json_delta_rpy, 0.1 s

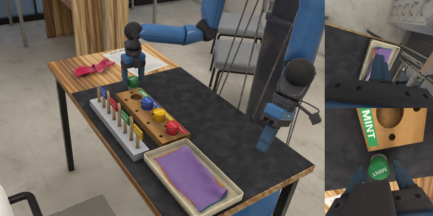R 412 -325 52, 0 0 -100, 100 -4 0, 68. L 412 384 188, 40 6 -91, 90 12 41, 0. Base. Camera 1084 809 790, -50 -67 -56, -82 57 6

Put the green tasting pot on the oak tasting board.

{"right": {"position": {"x": 0.2, "y": 0.0, "z": -1.6}}}
